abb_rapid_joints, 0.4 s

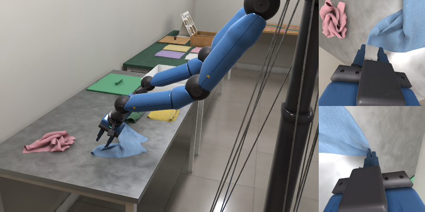R joints -12 31 37 4 -36 -81, 682 -82 871, 51 14 -85, 86 -3 51, 2. L joints 1 24 51 8 -48 -90, 665 201 879, 47 -9 -88, -88 -11 -46, 38. Torso joints 842. Base. Camera 62 1422 1612, 26 -89 -38, -96 -29 4
T_ROB_R: MoveAbsJ [-11.7,30.9,37.0,3.6,-35.9,-81.2], vmax, fine, tool0;
T_ROB_R: g_MoveTo 2.4;
T_ROB_L: MoveAbsJ [0.7,24.2,51.3,7.7,-47.7,-89.7], vmax, fine, tool0;
T_ROB_L: g_MoveTo 38.3;
Set_torso [842.4];
Set_base [0.0,0.0,0.0];

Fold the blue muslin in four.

T_ROB_R: MoveAbsJ [-11.7,30.8,37.1,3.6,-36.0,-81.1], vmax, fine, tool0;
T_ROB_R: g_MoveTo 5.6;
T_ROB_L: MoveAbsJ [-2.4,20.6,60.6,3.3,-60.4,-74.8], vmax, fine, tool0;
T_ROB_L: g_MoveTo 35.3;
